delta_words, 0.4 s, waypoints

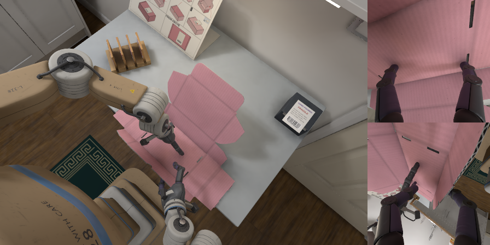R -17 761 96, -11 68 72, -57 55 -61, 55, tips 0 -31 146, 0 40 147. L -16 815 235, 19 98 10, -53 1 85, 126, tips 0 76 145, 0 -75 146. Base. Camera 1670, 4 94 34, 100 -4 0

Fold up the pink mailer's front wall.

R right 35 away 39 tipaway 0 close 19t500500500i500480498 L left 1 down 8 tipaway 1 tipleft 1 close 7t500497501i500503502 B500500500
